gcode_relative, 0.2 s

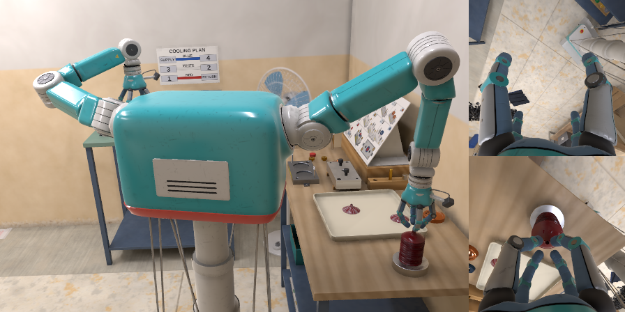R 105 -571 144, 1 0 -100, 0 100 0, 21, tips 0 -18 123, 17 0 123, 0 17 122, -17 0 122. L 368 355 398, 0 0 -100, 0 -100 0, 126, tips 0 73 123, 73 0 123, 0 -73 123, -73 0 123. Base. Camera -1036 -324 796, 91 21 -37, 21 -98 -5

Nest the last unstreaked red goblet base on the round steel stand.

T1 G91 G1 X22.2 Y12.0 Z33.6 A0.0 B0.0 C0.0 S31.7
T1 M100 (thumb) 0.0 -1.1 -0.3
T1 M100 (index) 1.1 0.0 -0.7
T1 M100 (middle) 0.0 1.8 0.4
T1 M100 (ring) -1.0 0.0 -0.2
